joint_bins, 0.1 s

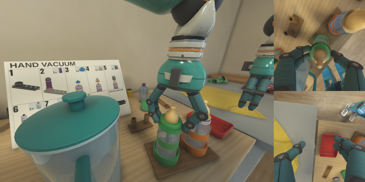R joints 86 88 -87 95 100 -72 -99, 456 -435 914, 0 0 -100, -53 85 0, 76, tips 0 -47 146, 12 46 146, -12 46 147. L joints 111 17 -91 88 -82 74 -38, 383 -110 912, 4 3 -100, -65 -76 -5, 51, tips 0 38 145, 12 -30 146, -12 -30 146. Torso joints 472. Base. Head -5 21. Camera 200 -9 1063, 93 -9 -35, -10 -100 0

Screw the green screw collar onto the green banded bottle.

128 128 128 128 128 128 128 154 128 128 128 128 128 128 128 128 128 126 128 129 128 126 129 93 74 128 128 128 128 128 128 128 128 128 128 128 128 128 128 128
